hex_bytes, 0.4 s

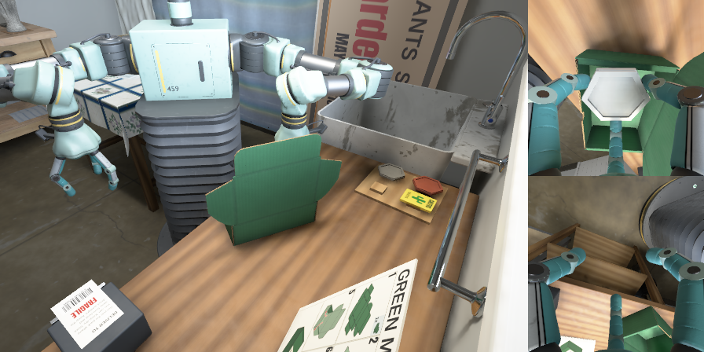R -415 444 573, 0 100 0, 71 0 70, 85, tips 0 -51 146, 44 25 147, -44 25 147. L 71 479 652, 0 100 0, 84 0 -54, 71, tips 0 44 147, 38 -22 147, -37 -21 146. Base. Camera 1362, 0 60 80, 100 0 0

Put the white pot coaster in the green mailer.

8067F78028008008006538008008008008008008008008005C06FF9DF8047F48AE9AC800800800800800800800800800800800800
